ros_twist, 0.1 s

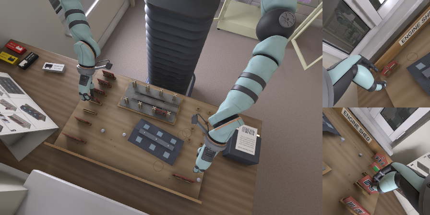R 540 -236 81, 7 0 -100, 100 0 7, 0, tips 13 34 104, 18 45 105, 4 45 105. L 662 253 147, 0 0 -100, -100 0 0, 20, tips 13 -17 104, 13 -62 106, 6 -36 62. Base. Camera 770 132 758, -39 -9 -92, -33 94 4

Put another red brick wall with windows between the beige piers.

right_twist: {linear: {x: -0.016, y: 0.071, z: 0.146}, angular: {x: 0.03, y: -0.03, z: 0.00}}
right_gripper: {position: 0.000}
right_thumb: {thumb_x: 0.000, thumb_y: 0.000, thumb_z: 0.000}
right_index: {index_x: 0.000, index_y: 0.000, index_z: 0.000}
right_middle: {middle_x: 0.000, middle_y: 0.000, middle_z: 0.000}
left_twist: {linear: {x: 0.000, y: 0.000, z: 0.000}, angular: {x: 0.00, y: 0.00, z: 0.00}}
left_gripper: {position: 0.021}
left_thumb: {thumb_x: 0.000, thumb_y: 0.000, thumb_z: 0.000}
left_index: {index_x: 0.000, index_y: 0.000, index_z: 0.000}
left_middle: {middle_x: 0.000, middle_y: 0.000, middle_z: 0.000}
cmd_vel: {linear: {x: 0.000, y: 0.000}, angular: {z: 0.00}}
